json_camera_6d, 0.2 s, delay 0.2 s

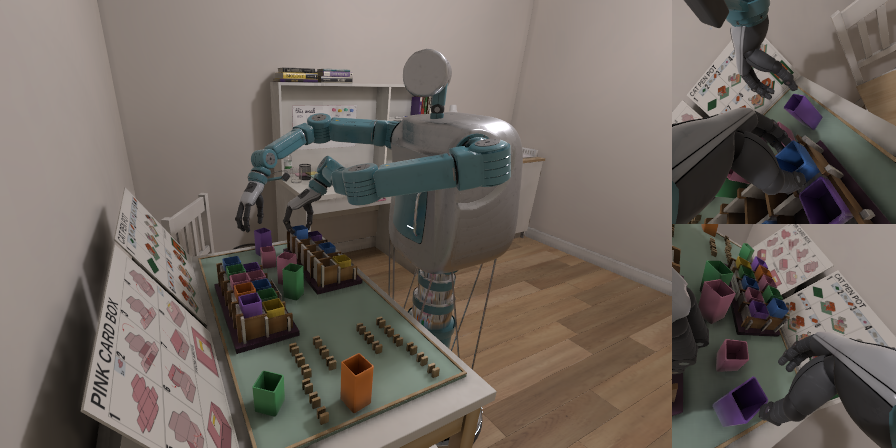R -276 -1 1184, -2 93 37, -41 33 -85, 63, tips 15 8 125, 24 85 125, 6 86 125. L -124 12 1203, -2 94 35, 90 -13 42, 40, tips 16 -17 125, 24 -72 125, 7 -72 126. Base. Camera 564, 2 -93 -37
{"right": {"position": [-0.276, -0.001, 1.184], "rotation": [0.911, 0.170, -0.377, -0.413, 0.329, -0.850], "gripper": 0.063, "thumb": [0.015, 0.008, 0.125], "index": [0.024, 0.085, 0.125], "middle": [0.006, 0.086, 0.125]}, "left": {"position": [-0.124, 0.012, 1.203], "rotation": [-0.436, -0.321, 0.840, 0.899, -0.133, 0.416], "gripper": 0.040, "thumb": [0.016, -0.017, 0.125], "index": [0.024, -0.072, 0.125], "middle": [0.007, -0.072, 0.126]}, "base": [0.000, 0.000, 0.000]}

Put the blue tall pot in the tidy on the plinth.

{"right": {"position": [-0.276, -0.001, 1.184], "rotation": [0.911, 0.170, -0.376, -0.413, 0.329, -0.850], "gripper": 0.063, "thumb": [0.015, 0.008, 0.125], "index": [0.024, 0.085, 0.125], "middle": [0.006, 0.086, 0.125]}, "left": {"position": [-0.124, -0.001, 1.196], "rotation": [-0.437, -0.321, 0.840, 0.899, -0.133, 0.417], "gripper": 0.046, "thumb": [0.016, -0.015, 0.125], "index": [0.024, -0.076, 0.125], "middle": [0.007, -0.075, 0.126]}, "base": [0.000, 0.000, 0.000]}
